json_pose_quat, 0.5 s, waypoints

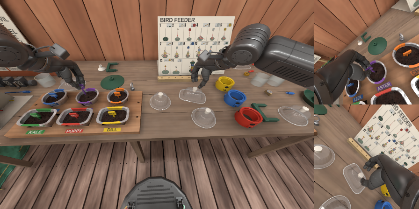R 544 -206 93, 0 0 -100, 98 20 0, 32, tips 15 23 124, 24 70 125, 7 71 125, -10 40 66, -21 39 59. L 520 298 112, -1 0 -100, -100 0 1, 1, tips 15 -38 124, 24 -55 126, 7 -53 126, -10 -43 56, -22 -42 51. Base. Camera 174 -3 395, 63 -4 -77, -4 -100 1
{"right": {"position": [0.544, -0.206, 0.093], "rotation": [0.000, 0.632, 0.775, 0.001], "gripper": 0.032, "thumb": [0.015, 0.023, 0.124], "index": [0.024, 0.070, 0.125], "middle": [0.007, 0.071, 0.125], "ring": [-0.010, 0.040, 0.066], "little": [-0.021, 0.039, 0.059]}, "left": {"position": [0.520, 0.298, 0.112], "rotation": [0.005, 0.707, -0.707, -0.003], "gripper": 0.001, "thumb": [0.015, -0.038, 0.124], "index": [0.024, -0.055, 0.126], "middle": [0.007, -0.053, 0.126], "ring": [-0.010, -0.043, 0.056], "little": [-0.022, -0.042, 0.051]}, "base": [0.000, 0.000, 0.000]}

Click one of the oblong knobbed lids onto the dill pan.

{"right": {"position": [0.544, -0.207, 0.093], "rotation": [-0.001, 0.632, 0.775, 0.001], "ring": [-0.010, 0.040, 0.065]}, "left": {"position": [0.520, 0.299, 0.105], "rotation": [0.005, 0.707, -0.707, -0.005], "gripper": 0.000, "thumb": [0.016, -0.050, 0.121], "index": [0.023, -0.049, 0.124], "middle": [0.006, -0.046, 0.123], "little": [-0.021, -0.041, 0.052]}}
